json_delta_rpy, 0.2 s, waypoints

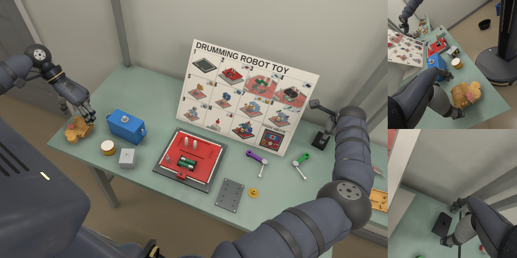R 697 -560 863, 1 -2 -100, 94 -34 1, 79, tips 15 -1 125, 23 93 126, 8 94 125, -10 40 66, -22 39 59. L 489 293 873, -13 3 -99, 11 99 1, 83, tips 15 2 124, 23 -96 126, 7 -96 125, -10 -40 66, -21 -39 60. Base. Camera 36 -214 1591, 59 12 -80, 27 -96 5

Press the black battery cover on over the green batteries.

{"right": {"position": {"x": -1.2, "y": -1.5, "z": -7.3}, "rotation": {"roll": 0.4, "pitch": 0.4, "yaw": -0.6}, "grip": 0.83, "thumb": {"thumb_x": 0.1, "thumb_y": 0.1, "thumb_z": 0.0}, "index": {"index_x": 0.0, "index_y": 0.2, "index_z": 0.0}, "middle": {"middle_x": -2.6, "middle_y": 1.4, "middle_z": -0.1}, "ring": {"ring_x": 0.0, "ring_y": 0.0, "ring_z": -0.2}, "little": {"little_x": 0.2, "little_y": -0.6, "little_z": 0.1}}, "left": {"position": {"x": 0.3, "y": -0.9, "z": 0.1}, "thumb": {"thumb_x": 0.1, "thumb_y": 0.0, "thumb_z": 0.0}, "index": {"index_x": 0.0, "index_y": -0.2, "index_z": 0.0}, "middle": {"middle_x": -0.4, "middle_y": -0.3, "middle_z": 0.0}, "ring": {"ring_x": 0.0, "ring_y": 0.0, "ring_z": 0.1}, "little": {"little_x": 0.3, "little_y": 0.0, "little_z": 0.0}}, "base": {"forward": -0.1, "left": 0.0, "turn_left": 0.0}}
